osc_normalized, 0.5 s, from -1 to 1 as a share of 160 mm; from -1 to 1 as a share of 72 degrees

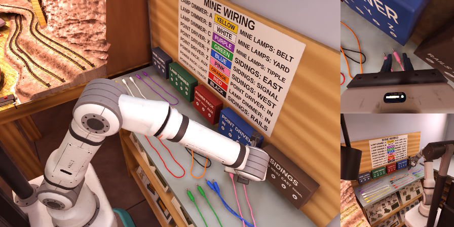R 575 -247 24, 37 33 -87, 66 -76 -1, 29. Camera 150 -527 727, 36 62 -69, 86 -52 -2

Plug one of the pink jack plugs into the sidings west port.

[-0.003, 0.000, -0.038, 0.000, 0.000, 0.000, 1.00]
